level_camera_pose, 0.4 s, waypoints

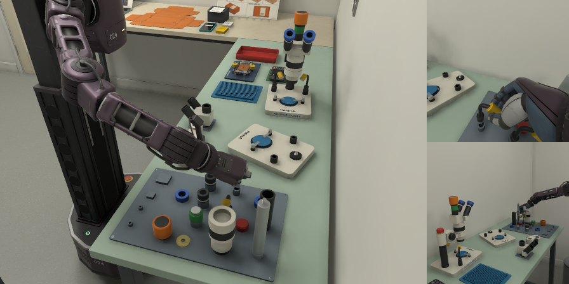R 56 543 626, 17 82 55, 95 0 -30, 13, tips 12 25 104, 20 50 106, 5 51 105, -8 35 48, -18 34 44. Base. Camera 651, 0 59 81, 100 0 0
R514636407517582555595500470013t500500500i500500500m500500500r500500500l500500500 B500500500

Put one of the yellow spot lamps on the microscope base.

R522629417526583549588501452000t502520493i498489496m499491496r499501499l500501499
